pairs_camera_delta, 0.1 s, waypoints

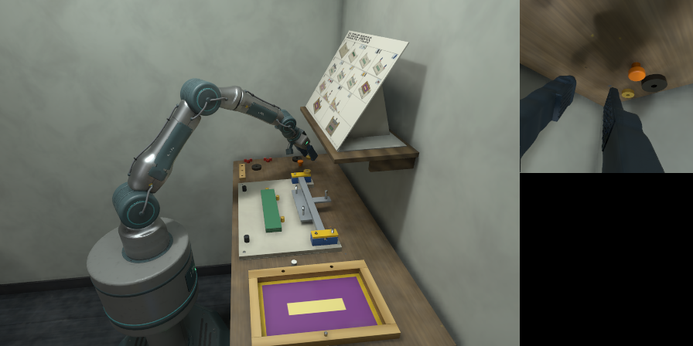R 215 -91 1411, 47 47 75, -64 -41 65, 39. Base. Camera 1491, -6 -88 -48

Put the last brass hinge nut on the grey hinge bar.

position x=+18 y=-7 z=+63 rotation rx=+2.3 ry=-15.0 rz=-11.0 | base forward=+0 left=+0 turn_left=+0.0
